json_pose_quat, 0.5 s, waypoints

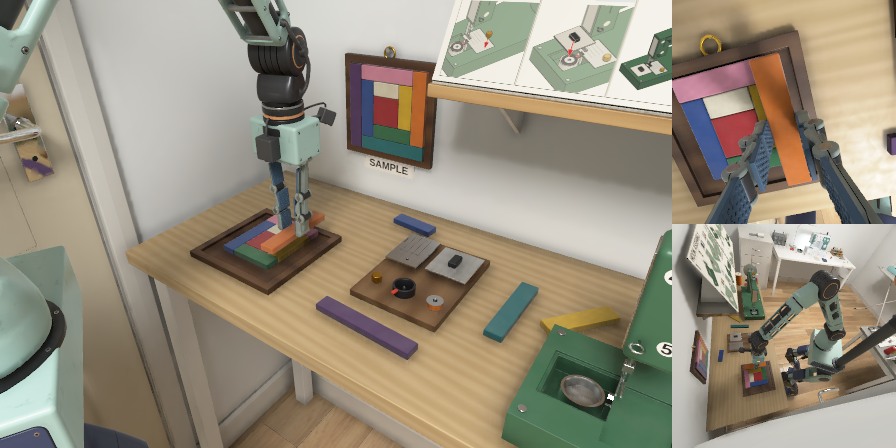R 426 260 836, 0 1 -100, 48 -88 -1, 27. Base. Camera 202 -432 1248, 35 79 -51, 91 -42 -3
{"arm": {"position": [0.426, 0.260, 0.836], "rotation": [0.005, -0.969, -0.245, -0.002], "gripper": 0.027}, "base": [0.000, 0.000, 0.000]}

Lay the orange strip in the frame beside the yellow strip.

{"arm": {"position": [0.435, 0.249, 0.817], "rotation": [0.001, -0.970, -0.243, -0.002], "gripper": 0.021}}
